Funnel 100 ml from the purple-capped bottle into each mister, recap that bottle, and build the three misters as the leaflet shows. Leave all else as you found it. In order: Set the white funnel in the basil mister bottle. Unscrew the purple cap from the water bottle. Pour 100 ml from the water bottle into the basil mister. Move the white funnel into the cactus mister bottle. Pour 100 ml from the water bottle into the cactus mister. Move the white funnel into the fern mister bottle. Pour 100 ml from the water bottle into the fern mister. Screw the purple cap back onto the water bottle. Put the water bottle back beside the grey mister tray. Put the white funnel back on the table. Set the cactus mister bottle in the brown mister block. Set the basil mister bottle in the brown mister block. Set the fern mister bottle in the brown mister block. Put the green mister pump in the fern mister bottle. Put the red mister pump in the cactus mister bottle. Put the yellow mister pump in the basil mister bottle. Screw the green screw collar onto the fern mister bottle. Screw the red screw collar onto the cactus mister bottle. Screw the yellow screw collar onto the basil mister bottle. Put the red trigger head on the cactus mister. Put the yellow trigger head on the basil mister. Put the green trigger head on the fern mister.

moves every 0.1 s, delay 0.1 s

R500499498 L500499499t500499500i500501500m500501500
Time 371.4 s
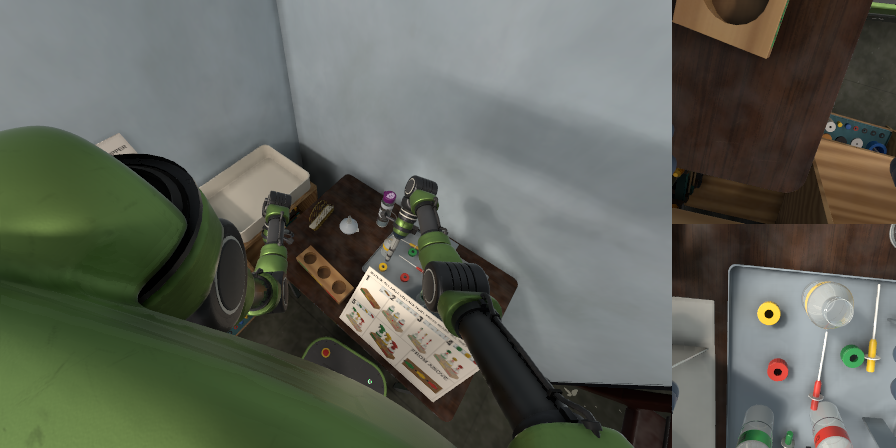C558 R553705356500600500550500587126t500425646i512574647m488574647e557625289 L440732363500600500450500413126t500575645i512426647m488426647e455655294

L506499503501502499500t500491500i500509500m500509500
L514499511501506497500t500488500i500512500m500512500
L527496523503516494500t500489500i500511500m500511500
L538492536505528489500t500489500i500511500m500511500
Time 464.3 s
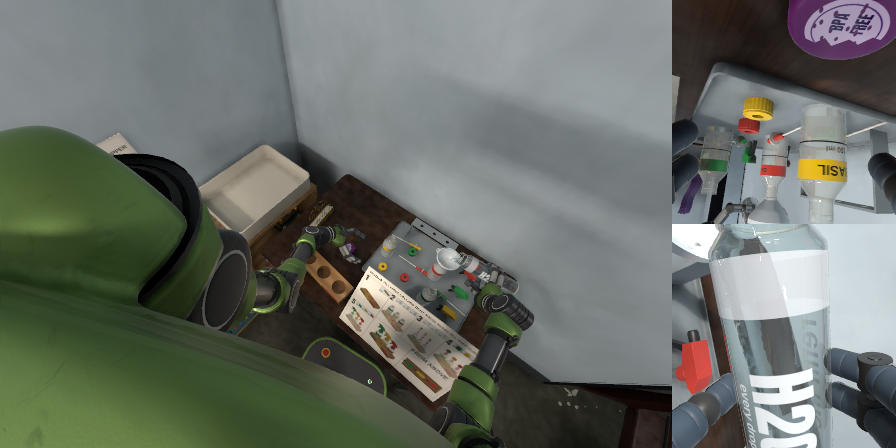C558 R629711328540542582535411528049t500467645i512532646m488532646e557657223 L523741367579557479525500597104t500561646i512440647m488440647e461655296

hold
hold
hold
hold
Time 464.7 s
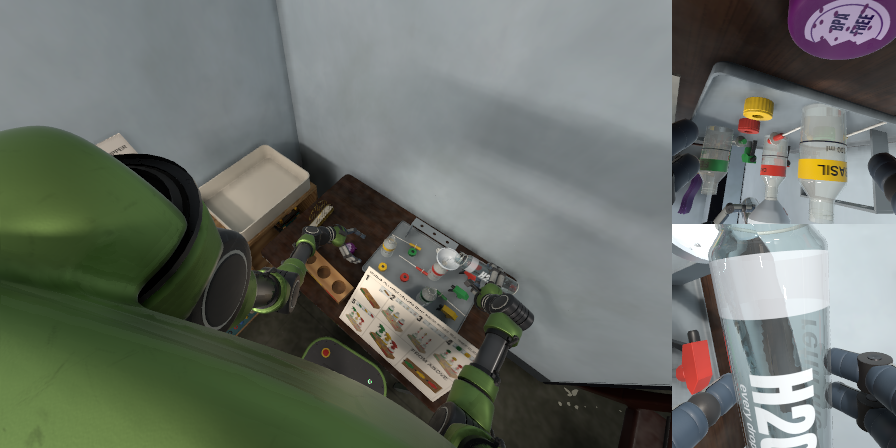C558 R629711328540542582535411528049t500467645i512532646m488532646e557657223 L523741367579557479525500597104t500561646i512440647m488440647e461655296

R499498499499500498500
R499497499498500497500
hold
hold
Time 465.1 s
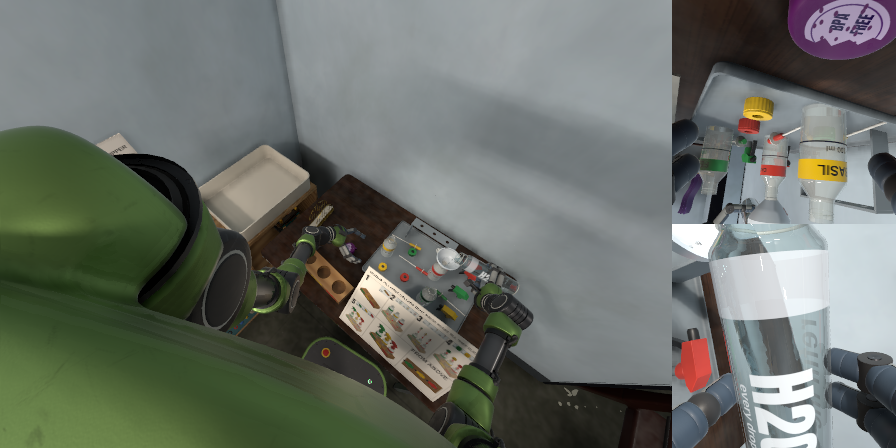C558 R629711328540542581534411529049t500467645i512532646m488532646e557657223 L523741367579557479525500597104t500561646i512440647m488440647e461655296

hold
hold
hold
hold
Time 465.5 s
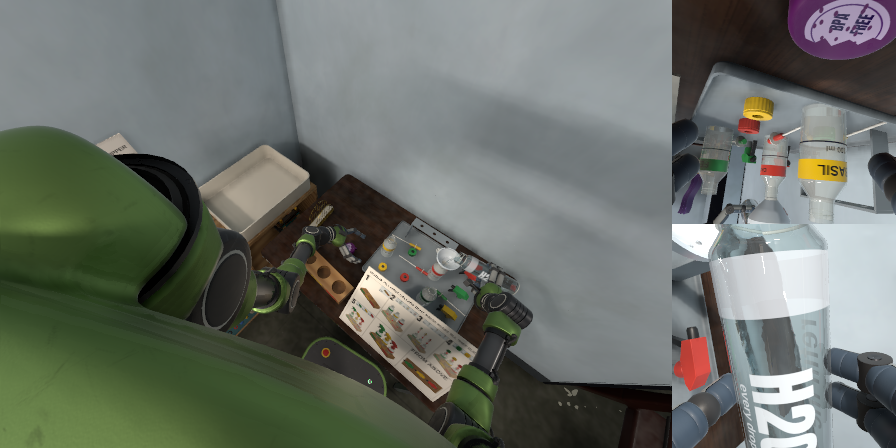C558 R629711328541542581533411530049t500467645i512532646m488532646e557657223 L523741367579557479525500597104t500561646i512440647m488440647e461655296

hold
hold
R500498499500500499500
R500497499499500498500
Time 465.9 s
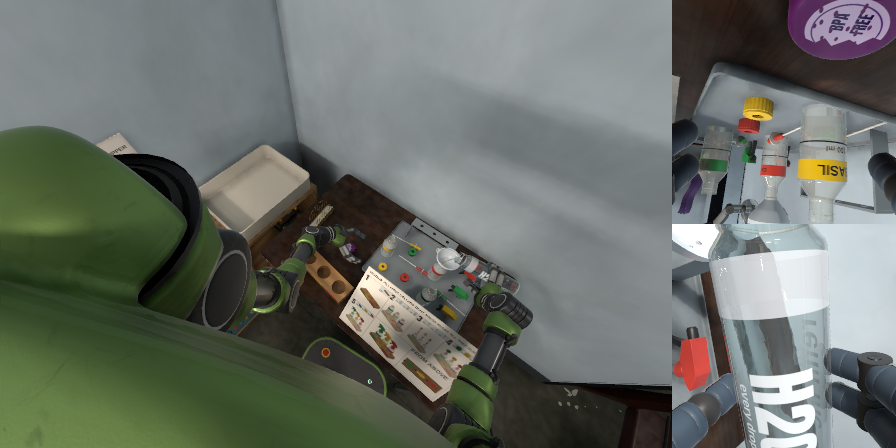C558 R629711328541542581533410530049t500467645i512532646m488532646e557657223 L523741367579557479525500597104t500561646i512440647m488440647e461655296

hold
hold
hold
hold
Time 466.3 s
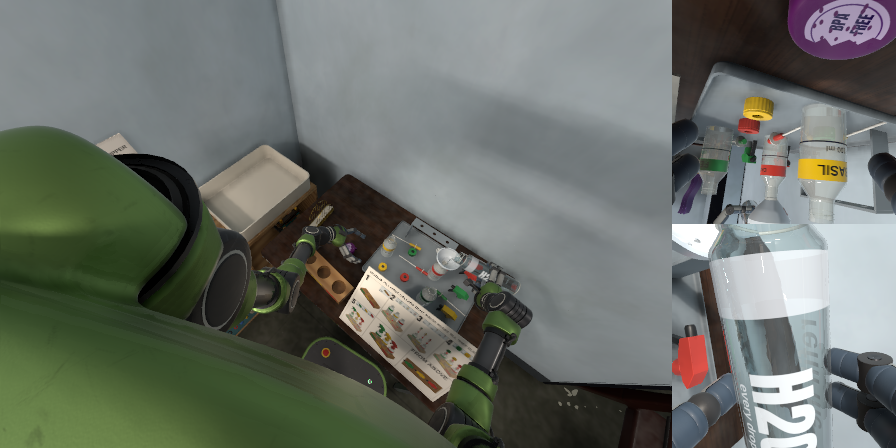C558 R629710328541542581532410531049t500467645i512532646m488532646e557657223 L523741367579557479525500597104t500561646i512440647m488440647e461655296

hold
hold
R499498499500500499500
hold
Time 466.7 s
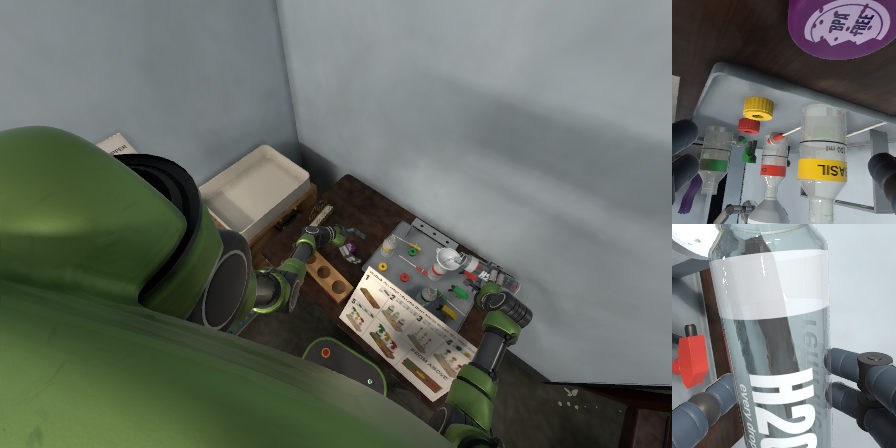C558 R629710328541542581532410531049t500467645i512532646m488532646e557657223 L523741367579557479525500597104t500561646i512440647m488440647e461655296

R499498499499500498500
hold
hold
hold
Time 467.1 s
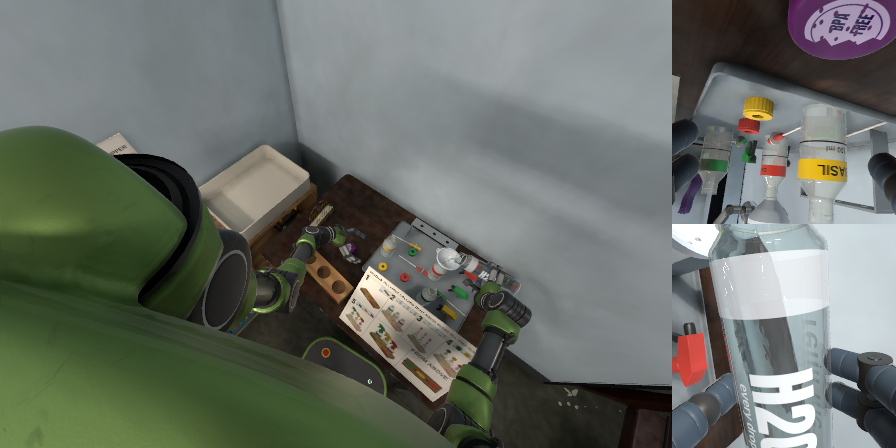C558 R629710328542542580530410531049t500467645i512532646m488532646e557657223 L523741367579557479525500597104t500561646i512440647m488440647e461655296

hold
hold
hold
R499498499
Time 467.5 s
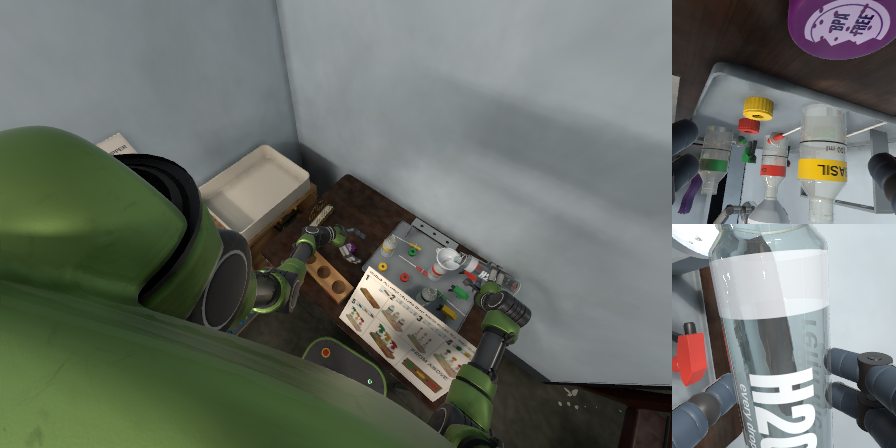C558 R629710328542542580530410532049t500467645i512532646m488532646e557657223 L523741367579557479525500597104t500561646i512440647m488440647e461655296

R499498499500500499500
hold
hold
hold
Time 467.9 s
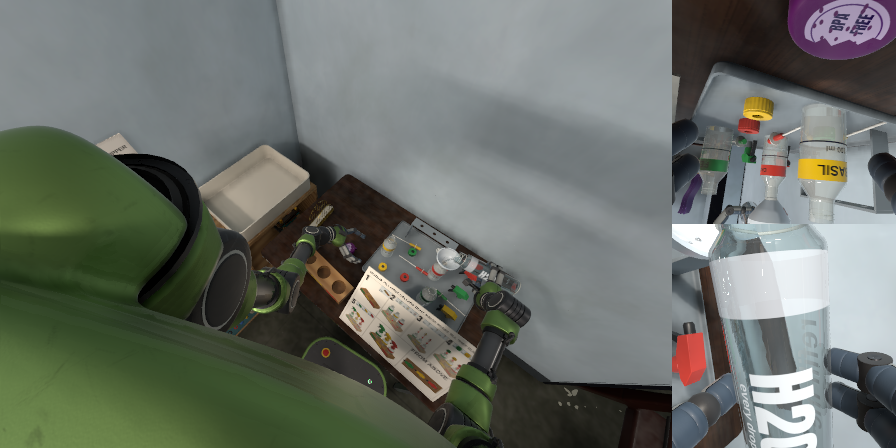C558 R629710328542542580530410532049t500467645i512532646m488532646e556657223 L523741367579557479525500597104t500561646i512440647m488440647e461655296

hold
hold
hold
hold
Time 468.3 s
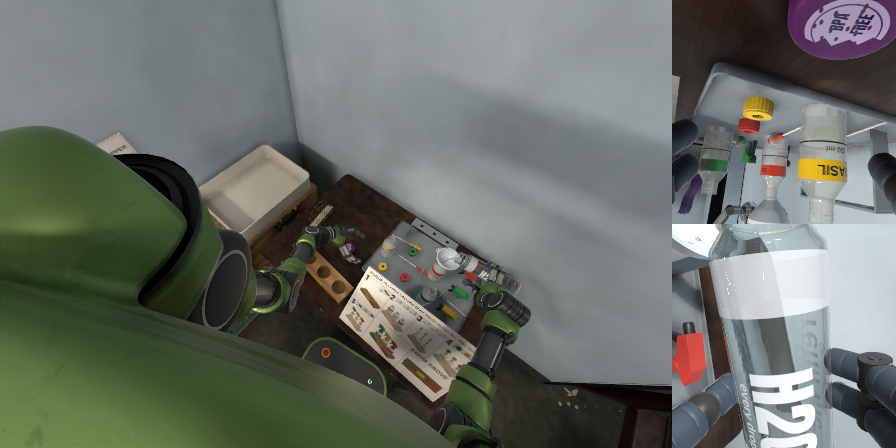C558 R629710328542542580529410532049t500467645i512532646m488532646e556657223 L523741367579557479525500597104t500561646i512440647m488440647e461655296

hold
hold
hold
hold
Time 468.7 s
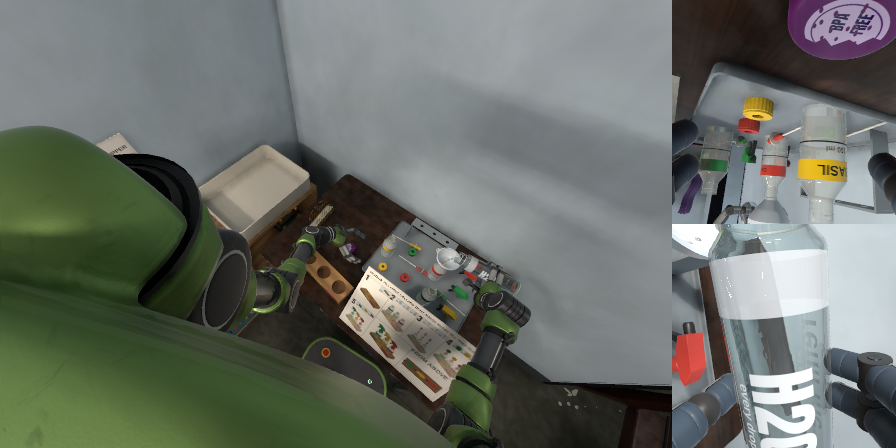C558 R629710328542542580530410532049t500467645i512532646m488532646e556657223 L523741367579557479525500597104t500561646i512440647m488440647e461655296

hold
hold
hold
hold
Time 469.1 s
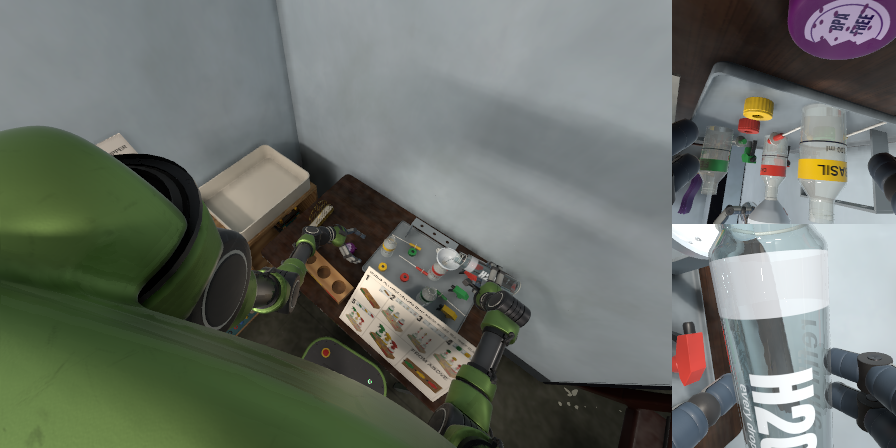C558 R629710328542542580530410532049t500467645i512532646m488532646e556657223 L523741367579557479525500597104t500561646i512440647m488440647e461655296

hold
hold
hold
hold
